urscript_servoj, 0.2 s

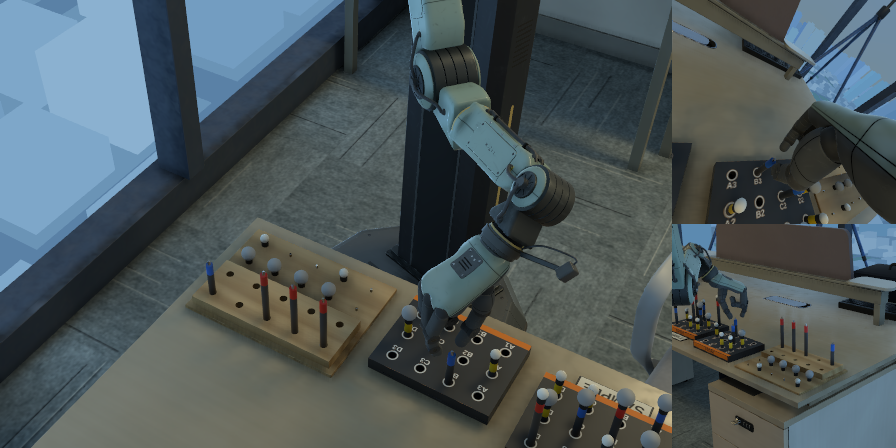R joints -68 25 75 -41 -92 78, 429 495 115, 8 0 -100, 96 -26 8, 12, tips 19 35 148, 21 78 150, 9 53 81, -13 49 74. Torso joints 696. Camera 1146 1079 1204, -47 -56 -68, -76 64 0
servoj([-1.1842, 0.4388, 1.3165, -0.7153, -1.6137, 1.3653])
rq_move(229)
set_thumb([0.019, 0.035, 0.148])
set_index([0.021, 0.078, 0.150])
set_middle([0.009, 0.053, 0.081])
set_ring([-0.013, 0.049, 0.074])
set_torso([0.696])

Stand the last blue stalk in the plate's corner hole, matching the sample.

servoj([-1.1380, 0.3938, 1.4790, -0.7120, -1.6751, 1.2536])
rq_move(226)
set_thumb([0.020, 0.034, 0.148])
set_middle([0.008, 0.054, 0.086])
set_ring([-0.013, 0.048, 0.079])
